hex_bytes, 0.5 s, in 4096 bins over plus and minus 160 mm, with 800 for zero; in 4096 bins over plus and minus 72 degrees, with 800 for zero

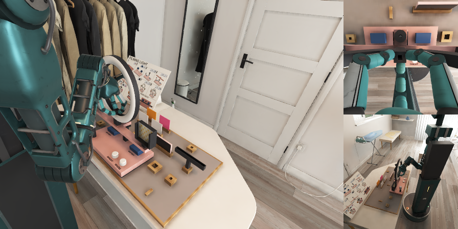R -187 377 629, 21 95 23, 32 16 -93, 18, tips 0 -22 152, 16 9 151, -10 6 151. Base. Camera 595, 6 51 86, 99 -11 0

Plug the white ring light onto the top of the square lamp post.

7D1815890800800800FAC8008008007EA7F87EB7F37FD805800800800
